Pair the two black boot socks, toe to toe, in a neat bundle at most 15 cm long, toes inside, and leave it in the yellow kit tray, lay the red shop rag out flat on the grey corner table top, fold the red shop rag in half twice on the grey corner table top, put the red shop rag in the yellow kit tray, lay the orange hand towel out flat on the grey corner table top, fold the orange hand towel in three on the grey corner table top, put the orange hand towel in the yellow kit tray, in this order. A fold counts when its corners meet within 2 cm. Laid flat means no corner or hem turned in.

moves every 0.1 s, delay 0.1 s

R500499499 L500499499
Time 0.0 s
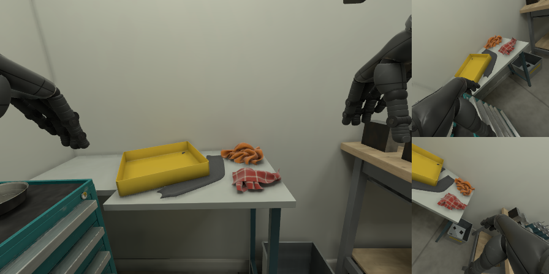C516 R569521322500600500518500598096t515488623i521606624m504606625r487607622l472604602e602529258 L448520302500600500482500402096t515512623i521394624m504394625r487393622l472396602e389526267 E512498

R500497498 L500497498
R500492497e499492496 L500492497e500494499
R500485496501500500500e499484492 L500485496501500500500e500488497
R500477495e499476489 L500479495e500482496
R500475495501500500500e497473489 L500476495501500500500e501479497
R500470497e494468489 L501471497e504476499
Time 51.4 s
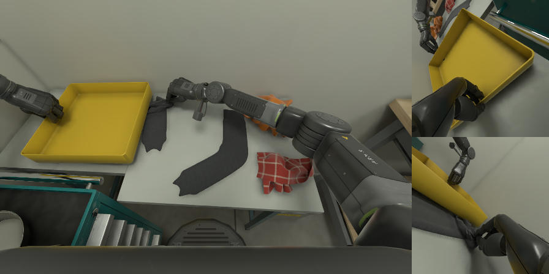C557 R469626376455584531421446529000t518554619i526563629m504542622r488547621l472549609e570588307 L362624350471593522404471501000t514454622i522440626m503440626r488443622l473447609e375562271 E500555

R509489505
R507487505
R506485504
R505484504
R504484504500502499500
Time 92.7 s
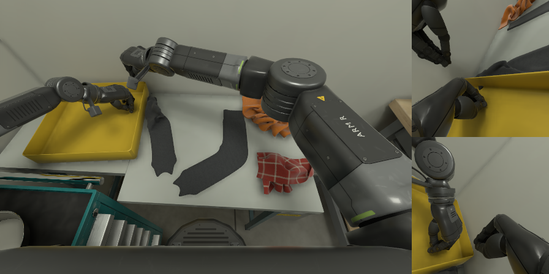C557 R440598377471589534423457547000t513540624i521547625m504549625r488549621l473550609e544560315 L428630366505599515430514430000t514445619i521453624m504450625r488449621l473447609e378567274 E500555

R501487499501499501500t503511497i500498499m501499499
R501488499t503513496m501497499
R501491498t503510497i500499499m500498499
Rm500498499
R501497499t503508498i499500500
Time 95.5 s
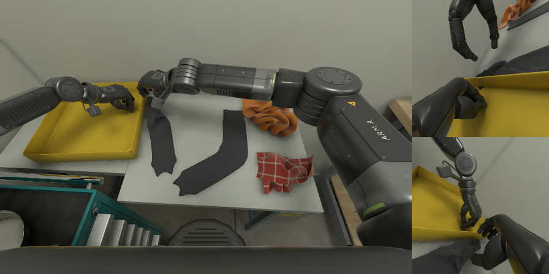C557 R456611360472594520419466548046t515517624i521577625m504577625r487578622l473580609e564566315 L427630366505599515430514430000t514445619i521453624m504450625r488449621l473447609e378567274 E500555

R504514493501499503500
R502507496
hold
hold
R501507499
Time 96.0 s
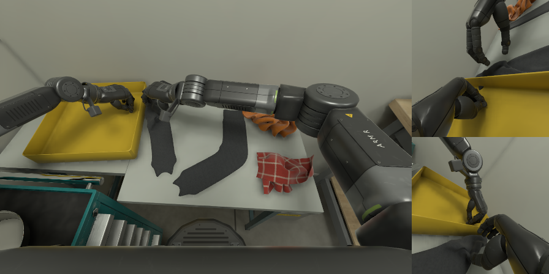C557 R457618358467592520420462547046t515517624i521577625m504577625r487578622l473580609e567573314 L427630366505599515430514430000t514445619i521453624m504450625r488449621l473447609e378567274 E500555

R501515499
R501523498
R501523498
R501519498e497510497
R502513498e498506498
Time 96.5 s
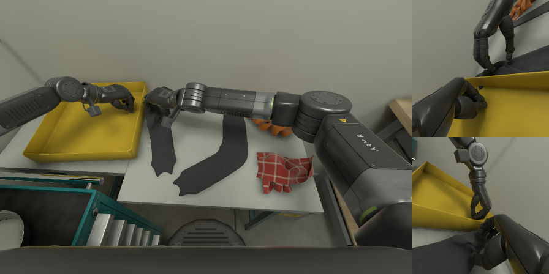C557 R457626358468593520420462547046t515517624i521577625m504577625r487578622l473580609e565579312 L427630366505599515430514430000t514445619i521453624m504450625r488449621l473447609e378567274 E500555

R506506493499500499500
R511502488
R515501483498501497500t501498500
R515501480498500496500t501497500
R515501479497500496500t501496500
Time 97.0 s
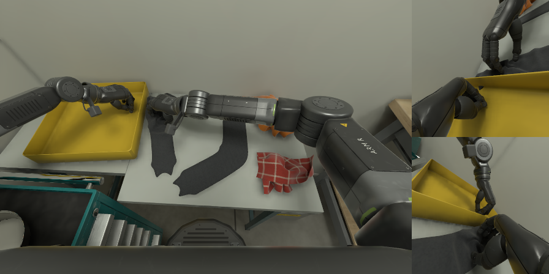C557 R460629354469593518420464548043t515519624i521577625m504577625r487578622l473580609e569580311 L428630366505599515430514430000t514445619i521453624m504450625r488449621l473447609e378567274 E500555

R514501478497500496500t501495501
R513501479497500496500
R511500481498500496500t501495501
R508495487
R505488493t500495500
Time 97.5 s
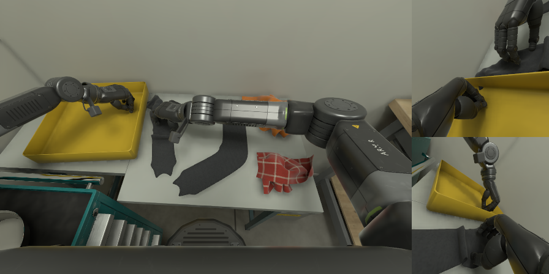C557 R466629345476596515418471549045t515518625i521577625m504577625r487578622l473580609e575580310 L427630366505599515430514430000t514445619i521453624m504450625r488449621l473447609e378567274 E500555

R504478499499502499500e502484505
R506472503499505498500t500501500
R510473507499511497500t500503500
R516478511499516496500
R518482513498520496500
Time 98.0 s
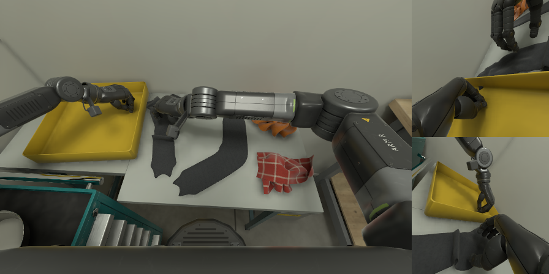C557 R469620345480597515420475555048t516515625i521577625m504577625r487578622l473580609e576574312 L427630366505599515430514430000t514445619i521453624m504450625r488449621l473447609e378567274 E500555

R519483514498521495500
R519484514498521495500
R519484515499521494500e492486505
R519485515498521495500
R518486515498521495500
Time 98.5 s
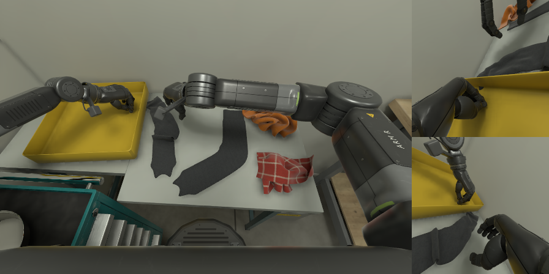C557 R478613352492598516441482579046t515516625i521577625m504577625r487578622l473580609e575570313 L427630366505599515430514430000t514445619i521453624m504450625r488449621l473447609e378567274 E500555

R515490514497521497500
R513492515497521499500
R512494515496521500500
R512495515496522500500
R512495515496522500500e484494503
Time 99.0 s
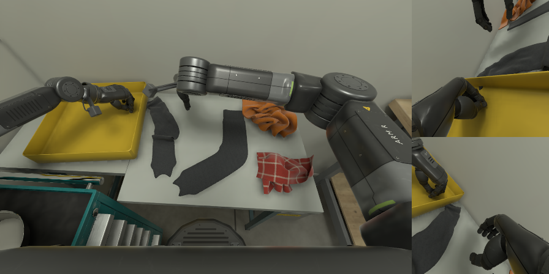C557 R485608360502599511475490596046t515516625i521577625m504577625r487578622l473580609e568567315 L427630366505599515430514430000t514445619i521453624m504450625r488449621l473447609e378567274 E500555

R510495515497521500500
R509496513498517500500
R507497509498513501500
hold
R503498501500503500500
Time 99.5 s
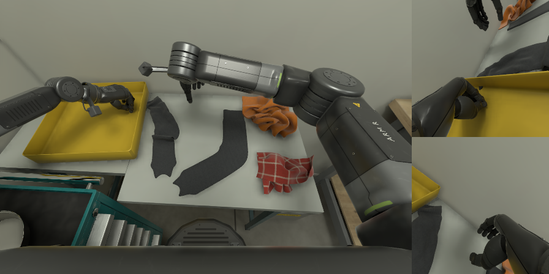C557 R489607366504600506502494600046t515516625i521577625m504577625r487578622l473580609e564565315 L428630366505599515430514430000t514445619i521453624m504450625r488449621l473447609e378567274 E500555

R501499499
hold
R501499499500500500500
R499500499501498501500
R494501500502495501500
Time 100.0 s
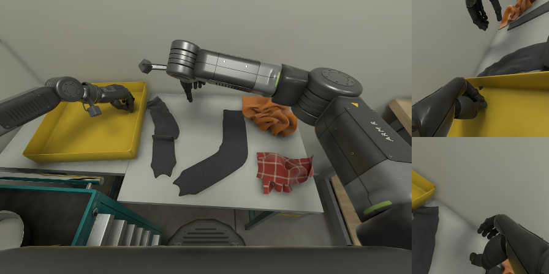C557 R489607366504600505505494600046t515516625i521577625m504577625r487578622l473580609e563565315 L427630366505599515430514430000t514445619i521453624m504450625r488449621l473447609e378567274 E500555

R487504500504490502500
R480506502507485503500
R477507502509482505500
R476507503509481505500
R476508503509481505500e503507498
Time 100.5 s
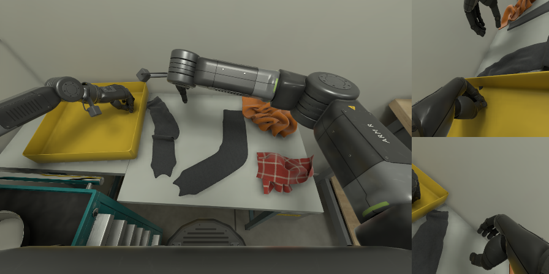C557 R481610368497599515484485598046t515516625i521577625m504577625r487578622l473580609e564569315 L427630366505599515430514430000t514445619i521453624m504450625r488449621l473447609e378567274 E500555

R475508503509481505500
R475508503510480505500
R475508503509480505500
R476508503509481505500
R476508503509481505500
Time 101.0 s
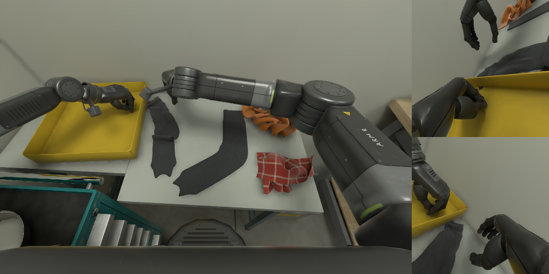C557 R469613370485596525459471586046t515516625i521577625m504577625r487578622l473580609e564572314 L427630366505599515430514430000t514445619i521453624m504450625r488449621l473447609e378567274 E500555

R476508503509481506500
R476509504509481505500
R479512504508484505500
R485518502506488503500
R492522500504492502500
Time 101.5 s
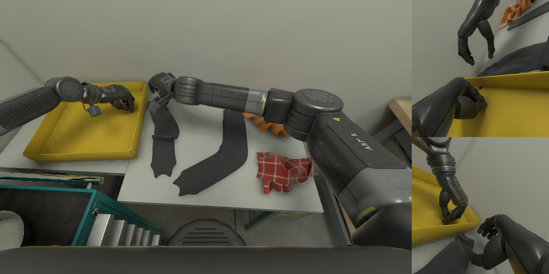C557 R457618372470590531438457566046t515516625i521577625m504577625r487578622l473580609e560576313 L427630366505599515430514430000t514445619i521453624m504450625r488449621l473447609e378567274 E500555

R497522500e493512496
R500519499e495511496
R502512498e498508497
R505506494e503505498
R509502490499501500500e509503499
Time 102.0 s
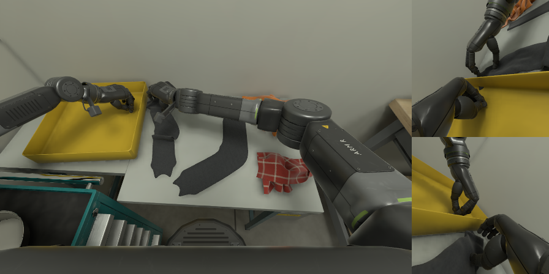C557 R454627372466588532435453560046t515517625i521577625m504577625r487578622l473580609e558582311 L428630366505599515430514430000t514445619i521453624m504450625r488449621l473447609e378567274 E500555

R512501487498500499500e513502499
R514501485498500498500t500496500e515502499
R514500484498500498500e515500499
R514501483498500498500t499495500
R513500484498500498500t499494500
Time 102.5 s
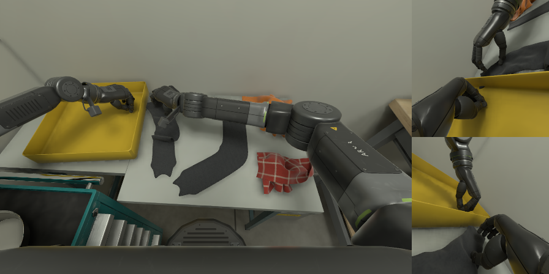C557 R459628367467590530434456561043t515520624i521577625m504577625r487578622l473580609e564583311 L428630366505599515430514430000t514445619i521453624m504450625r488449621l473447609e378567274 E500555

R512500487498500498500t499494500
R508494491498500498500t499493501
R505485496
R503476498499502499500t500495501
R505473499498506498500t501501500
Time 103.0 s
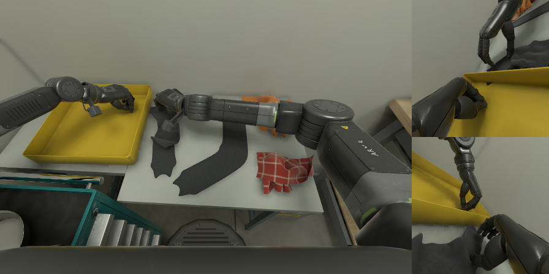C557 R463626362470591527433459562049t514514625i521577625m504577625r487578622l473580609e569581311 L427630366505599515430514430000t514445619i521453624m504450625r488449621l473447609e378567274 E500555

R510475499497511496500t501503500
R514479500495515495500e497485505
R516483501494518494500t500502500e494485505
R517485501494520493500e491486505
R517485501494520493500e488486505
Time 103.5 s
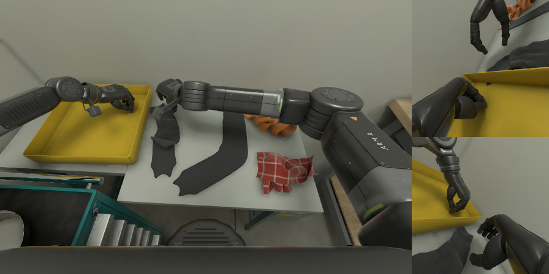C557 R468616362481594526443467575047t515515625i521577625m504577625r487578622l473580609e569574313 L427630366505599515430514430000t514445619i521453624m504450625r488449621l473447609e378567274 E500555

R517485500494520493500
R517486501494519493500
R517488502494520494500
R517489504494520496500
R517492504494521499500
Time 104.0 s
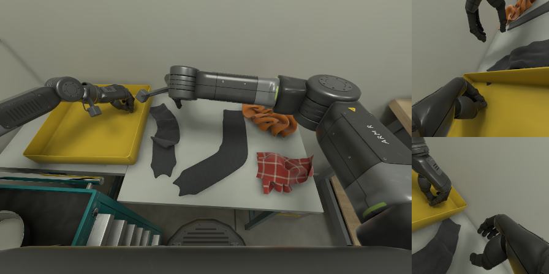C557 R477611363499598520468481593047t515516625i521577625m504577625r487578622l473580609e564568315 L427630366505599515430514430000t514445619i521453624m504450625r488449621l473447609e378567274 E500555

R518494505495521500500
R518495506495521501500e492496501
R517496506495521501500e490495501
R517495506495521501500e490495501
R515495505496519501500
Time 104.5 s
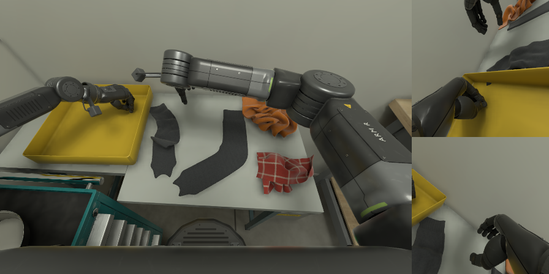C557 R485608366504599510502490599047t515516625i521577625m504577625r487578622l473580609e560566315 L428630366505599515430514430000t514445619i521453624m504450625r488449621l473447609e378567274 E500555

R513496504497515501500
R508498502498510500500
hold
R502499499
hold
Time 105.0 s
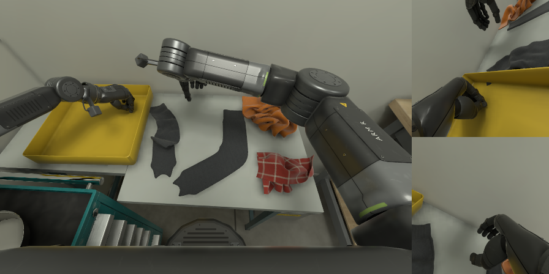C557 R489607367505600504524495597047t515516625i521577625m504577625r487578622l473580609e557565315 L428630366505599515430514430000t514445619i521453624m504450625r488449621l473447609e378567274 E500555

hold
L500495499
L499490499
L497483499
L495478499
L491473499500502500500
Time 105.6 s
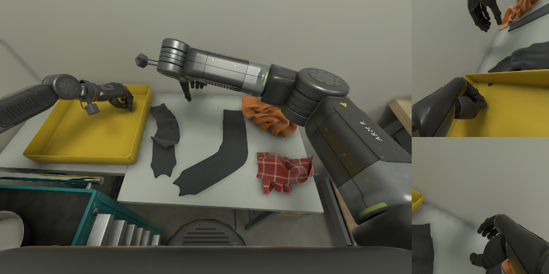C557 R490607367505600504523495597047t515516625i521577625m504577625r487578622l473580609e557565315 L427627366505599515430514430000t514445619i521453624m504450625r488449621l473447609e377566273 E500555

L486470498500504500500
L480468497500507500500
L476469496500509500500
L479474497500509500500
L485482497500507500500
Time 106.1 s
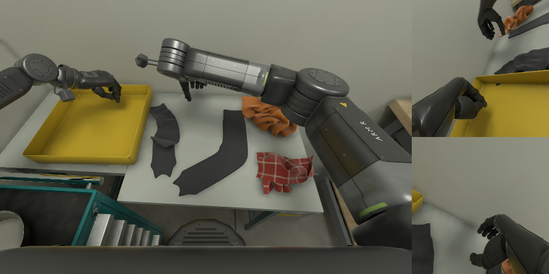C557 R490607367505600504523495597047t515516625i521577625m504577625r487578622l473580609e557565315 L419614365506599514425514435000t514445619i521453624m504450625r488449621l473447609e375563271 E500555

L493490498
hold
hold
hold
B500500501
B500500511
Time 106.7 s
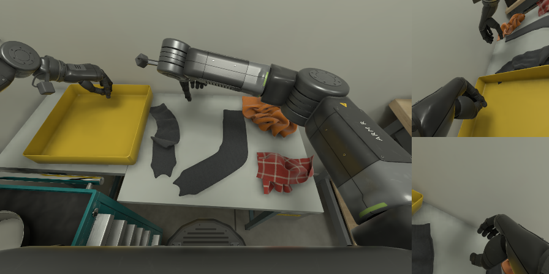C557 R490607367505600504523495597047t515516625i521577625m504577625r487578622l473580609e557565316 L415609365507599514421514440000t514445619i521453624m504450625r488449621l473447609e375562270 E500555

B500500529
B500500545
B500500550
B500500544
B500500527
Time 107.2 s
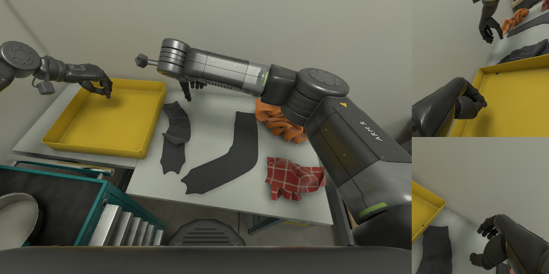C557 R489607367505600504523495597047t515516625i521577625m504577625r487578622l473580609e557565315 L415609365507599514421514440000t514445619i521453624m504450625r488449621l473447609e375562270 E500555

hold
hold
R502499500
hold
hold
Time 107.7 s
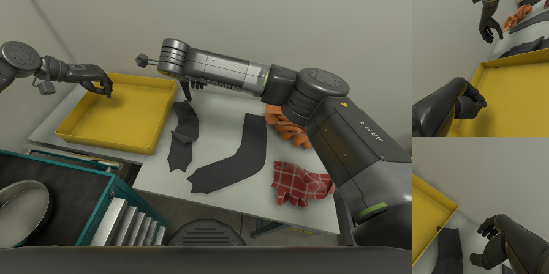C557 R490607368505600504523495597047t515516625i521577625m504577625r487578622l473580609e557565315 L415609365507599514421514440000t514445619i521453624m504450625r488449621l473447609e375562270 E500555

R494501502500499501500t500504500i500497500m500497500r500497500l500499500
R487505506500498501500t500506500i500495500m500495500r500495500l500496500
R477512511500496502500i500495500m500495500r500495500e478502498
R469517514500495503500t500502499i500499500m500499500r500496500l500495500e471497498
R470521513500495503500t500507499i500497500m500498500l500496500e470499497
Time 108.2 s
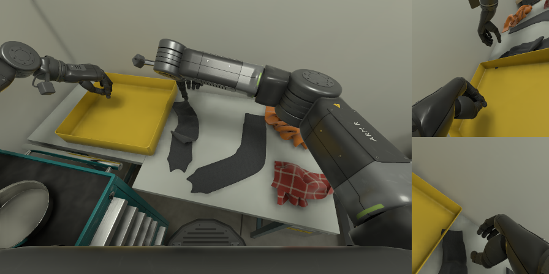C557 R483610371503600504520496598037t515521625i521572625m504573625r487573622l473576609e550566315 L415609365507599514421514440000t514445619i521453624m504450625r488449621l473447609e375562270 E500555

R476523511501496502500t500502500i500498500m500498500l500499500e474505495
R485525506t500505499m500498499l500499500e480510494
R491524503t500499500m500499500
R495518500
R497513500
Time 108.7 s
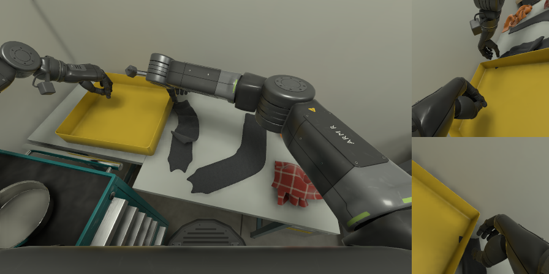C557 R474621375501600504516496599030t515526624i521570625m504571625r487571622l473574609e542568313 L415609365507599514421514440000t514445619i521453624m504450625r488449621l473447609e375562270 E500555

hold
R500502499
hold
hold
R499504499
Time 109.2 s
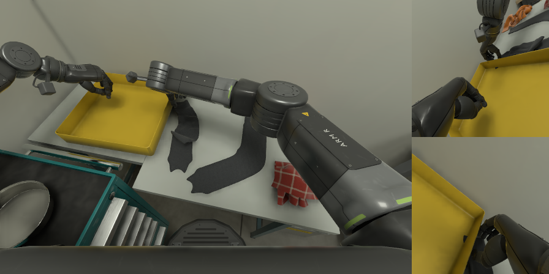C557 R473625375501600505516495599032t515524624i521570625m504571625r487571622l473573609e540570312 L415609365507599514421514440000t514445619i521453624m504450625r488449621l473447609e375562270 E500555

R497509498
R496514498
R497514499
R499512499
R500508498
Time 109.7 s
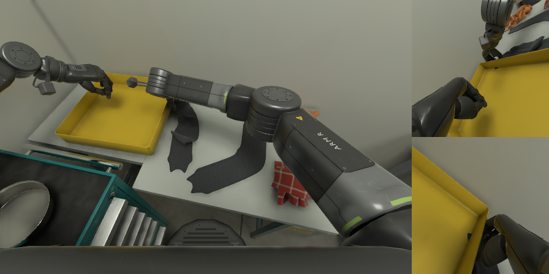C557 R472630375501600505516495599032t515524624i521570625m504571625r487571622l473573609e538573311 L415609365507599514421514440000t514445619i521453624m504450625r488449621l473447609e375562271 E500555

R501503499
hold
hold
Rt500501501i500497500m500497500r500497500l500498500
Rt500503500i500495500m500495500r500495500l500496500
Rt500504500m500495500r500495500l500496500
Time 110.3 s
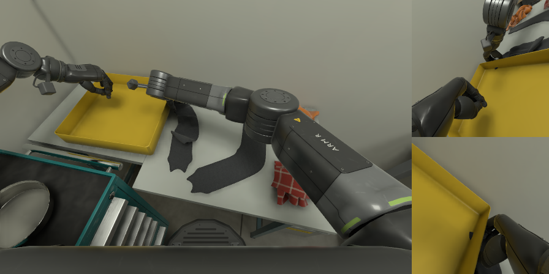C557 R471631375501600504516495599031t515524624i521570625m504570625r487571622l473573609e537574311 L415609365507599514421514440000t514445619i521453624m504450625r488449621l473447609e375562271 E500555

R502502499500500500500t501505500i500495500m500495500r500495500l500495500
Ri500495500m500495500r500495500l500495500
R502501500t501504500i500495500m500495500r500495500l500495500
Rt500504500i500495500m500495500r500494500l500494500
Rt500504500i500495500m500495500r500494500l500494500
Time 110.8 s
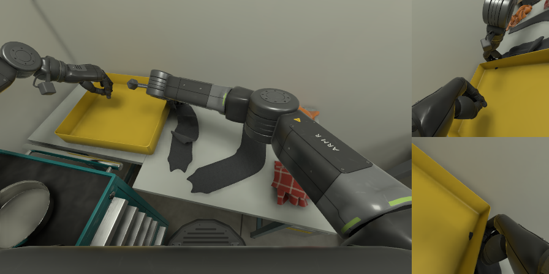C557 R471631375501600504516496599017t515529624i521561625m504561625r487562622l473565610e537574311 L415609365507599514421514440000t514445619i521453624m504450625r488449621l473447609e375562271 E500555

Rt500504500i500495500m500495500r500494500l500494500
R502501500t500504500i500494500m500495500r500494500l500494500
Rt500504500i500494500m500495500r500494500l500494500
Rt500504500i500494500m500495500r500494500l500494500
Rt500505500i500493499m500495500r500494500l500494500
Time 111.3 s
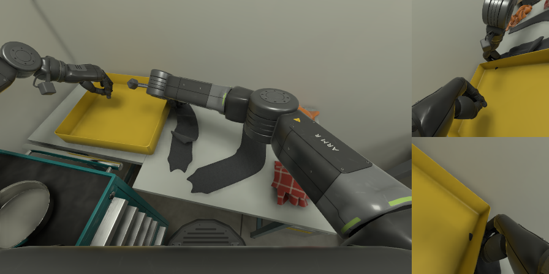C557 R471631376501600504516496599004t515535624i521554626m504553625r487552622l473555610e537574311 L415609365507599514421514440000t514445619i521453624m504450625r488449621l473447609e375562271 E500555

Rt501505500i500493498m500495500l500495500
Rt501506500m500495500
R502502499t501503499i499497499m500499499
Rt501512496i499493497m500497498
Rt502519493i498488495m500495497
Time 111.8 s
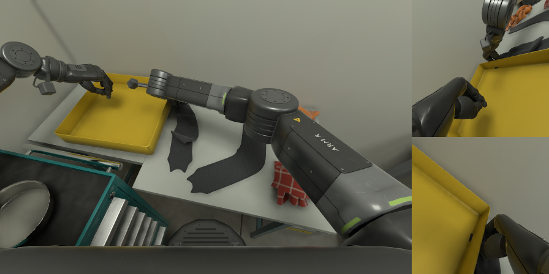C557 R471631376501600505516495599000t514536625i521550626m504550626r487547622l473549610e537574311 L415609365507599514421514440000t514445619i521453624m504450625r488449621l473447609e375562271 E500555

Rt503524491i498486494m501493497
hold
hold
hold
R502500499500500503500
R503498499501500506500
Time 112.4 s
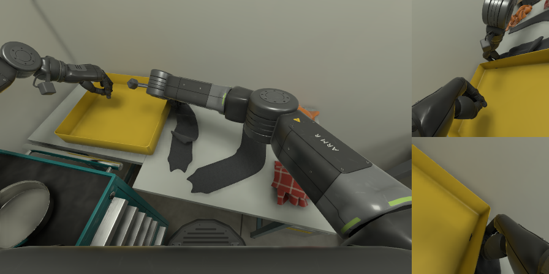C557 R471631376500600504516496599000t513538625i517550625m505549625r487547622l473549610e537574311 L415609365507599514421514440000t514445619i521453624m504450625r488449621l473447609e375562271 E500555

R503495499502500511500
R503492499502500514500
R504490499502500516500
R503490499502499515500e527504503
R503491498502499513500e522503502
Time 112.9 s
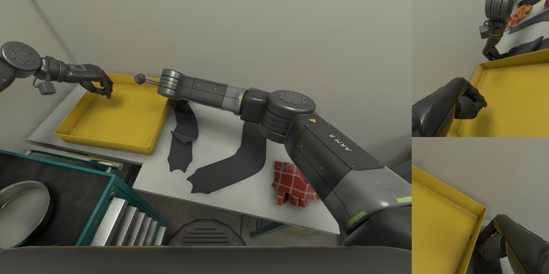C557 R471628376479597507516496599000t513537625i517550625m505549626r487547622l473549610e550577312 L415609365507599514421514440000t514445619i521453624m504450625r488449621l473447609e375562270 E500555

R502492499502499510500
R501495499501500506500
hold
hold
hold
hold
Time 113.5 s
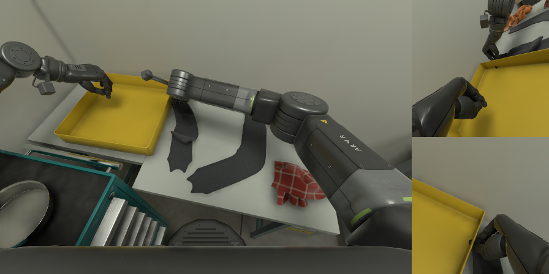C557 R471627376470595509516496599000t513538625i517550625m505549626r487547622l473549610e554577312 L415609365507599514421514440000t514445619i521453624m504450625r488449621l473447609e375562270 E500555

R502497499500500503500
R502496499501500507500
R502495499502499512500
R503494499503499515500
R503493499503499517500
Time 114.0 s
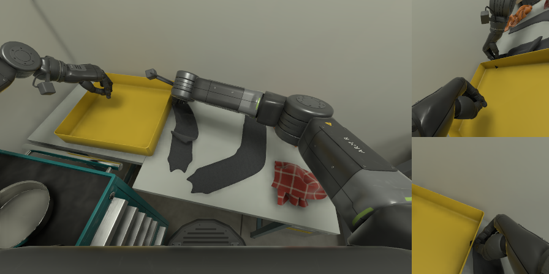C557 R471626376460591510516497599000t513538625i517550625m505549626r487547622l473549610e557579312 L415609365507599514421514440000t514445619i521453624m504450625r488449621l473447609e375562270 E500555

R502493498503500517500
R501494499503500515500
R501495499502500511500e511507496
R501497499501499507500 L501499499
hold
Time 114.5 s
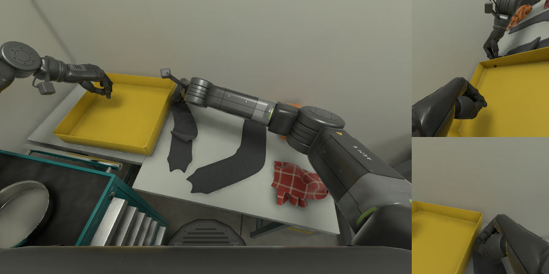C557 R471623376441580513517496599000t513537625i517550625m505549626r487547622l473549610e566585309 L415609365507599514421514440000t514445619i521453624m504450625r488449621l473447609e375562270 E500555

hold
hold
R501500499500500499500
R500502499500500497500
R500506499499500495500
R500508499499501493500
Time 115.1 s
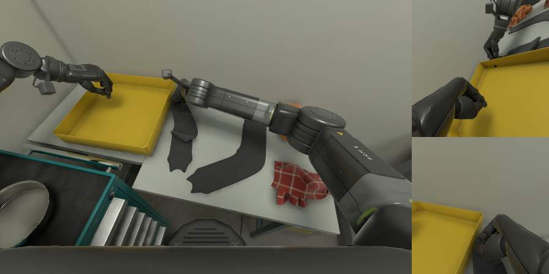C557 R470624376441580512516496599000t513538625i517550625m505549626r487547622l473549610e566585309 L415609365507599514421514440000t514445619i521453624m504450625r488449621l473447609e375562270 E500555

R500508499499501494500
R500505499499500495500
R501503499
hold
hold
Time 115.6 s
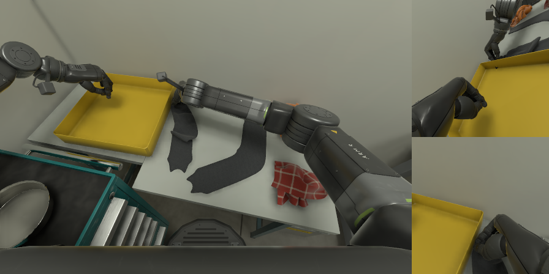C557 R470627376448585511516497599000t513538625i517550625m505549626r487547622l473549610e563584310 L415609365507599514421514440000t514445619i521453624m504450625r488449621l473447609e375562271 E500555

hold
Lt505484491m501505498
Lt504491495i499504498r500501500
Lt501514505i500483504m502513482r501509492l502503497
Lt501538509i499459504m502514463r503517472l508514485
Lt497560505i495450501m503508454r503513454l509517466
Lt497562504i494450498m502502461r501502458l504509460
Lt500535497i495476495m500495483r499495477l499499468
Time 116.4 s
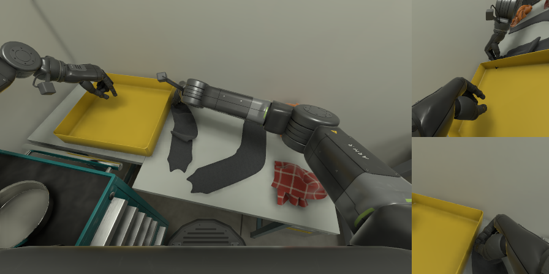C557 R470627376448585511516497599000t513538625i517550625m505549626r487547622l473549610e563585310 L415609365507599514421514440019t515474627i521418629m506462592r491466592l480462593e375562271 E500555

Lt503517497m500498495r499497493l499497486
Li499496499m500500497
Lr500500499l500500498
Ll500500498
Lr500499499
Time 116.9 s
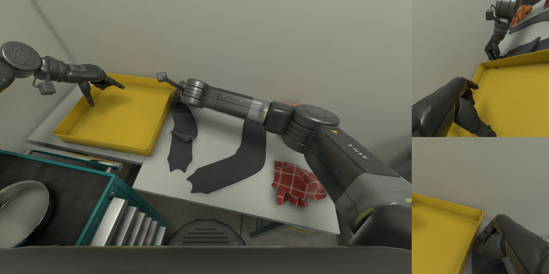C557 R470627376448585511516497599000t513538625i517550625m505549626r487547622l473549610e563585310 L415609365507599514421514440071t515512623i515394624m506456574r490462568l479462561e375562271 E500555

L503499500499499499500t500490501i500505501r500498498l500499499
L507500501498497498500t500484501i500510501
L513501503496494496500t500485501i500512501
L520503506494491495500t500488500i500509500
L525504508492489493500t500487500i500510500
L527505509491487492500t500486500i500511500
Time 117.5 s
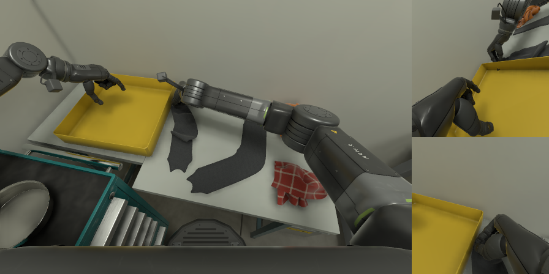C557 R470627376448585511516497599000t513538625i517550625m505549626r487547622l473549610e563585310 L419610366511599510426514434048t516495624i515408626m506456574r490460566l479461560e376562273 E500555

L528505509491486491500t500487500i500510500
L529505509491486491500t500490500i500510500
L529505509491486491500t500493500i500511500
L529505510491486491500t500499500i500507500
L528506510491486491500t500498500i500506500e511501515
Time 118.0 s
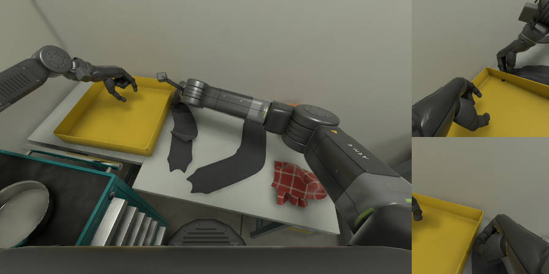C557 R470627376448585511516497599000t513538625i517550625m505549626r487547622l473549610e563585310 L433613370524597498444512418022t515478624i515424626m506456574r490460566l479461560e381564280 E500555

L528507509491486491500t500497499i500505499r500500499l500500499
L526509508493488492500t501488497i501513497m500500498r500500497l500500498
L524512507494489493500t500499500i500503500m500500501r499500500l500501500
L521515506495491494500t500494499i500507499m500500499r500500499l500500499
L521516506496492494500t499506501i499494501m500500501r500500502l500500501
